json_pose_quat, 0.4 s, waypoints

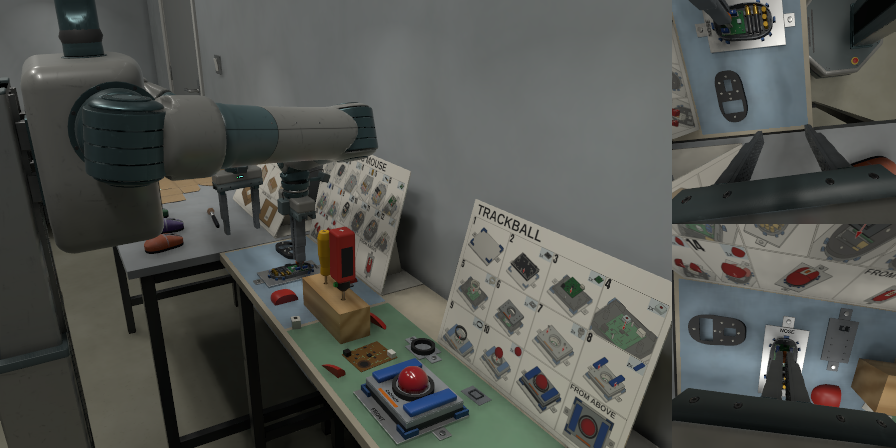R 492 214 48, 0 0 -100, 0 -100 0, 6. L 410 427 72, 0 0 -100, -100 -4 0, 76. Base. Camera -13 -1050 656, 41 84 -36, 89 -45 -3
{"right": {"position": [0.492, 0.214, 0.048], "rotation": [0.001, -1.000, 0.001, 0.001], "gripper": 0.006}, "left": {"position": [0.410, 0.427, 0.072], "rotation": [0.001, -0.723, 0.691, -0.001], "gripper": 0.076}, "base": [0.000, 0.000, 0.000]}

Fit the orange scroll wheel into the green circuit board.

{"right": {"position": [0.492, 0.214, 0.050], "rotation": [0.001, -1.000, 0.001, 0.002], "gripper": 0.021}}
